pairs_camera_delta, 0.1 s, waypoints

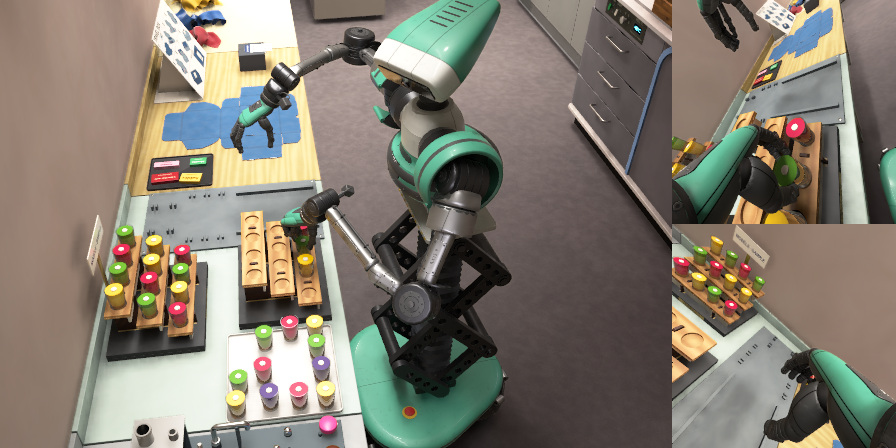R -230 -223 1935, 3 78 63, -98 15 -15, 69, tips 15 4 124, 21 89 126, 4 89 125, -13 89 122, -28 89 109. L -88 44 1827, 1 77 63, 68 46 -58, 38, tips 14 -19 124, 24 -72 125, 6 -73 125, -10 -43 56, -22 -42 51. Base. Camera 1297, -2 -77 -63

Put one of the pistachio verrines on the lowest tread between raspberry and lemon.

R: position x=+0 y=+0 z=+0 grip=+1 thumb thumb_x=+0 thumb_y=+0 thumb_z=+0 middle middle_x=+0 middle_y=+0 middle_z=+0 little little_x=+0 little_y=+2 little_z=+0 | L: position x=+0 y=+5 z=+3 rotation rx=+0.0 ry=+0.4 rz=-0.5 grip=-15 thumb thumb_x=+1 thumb_y=-11 thumb_z=-2 index index_x=+0 index_y=+4 index_z=-1 middle middle_x=+0 middle_y=+5 middle_z=-1 ring ring_x=+0 ring_y=+0 ring_z=+0 little little_x=+1 little_y=+1 little_z=+1 | base forward=+1 left=+0 turn_left=+0.0
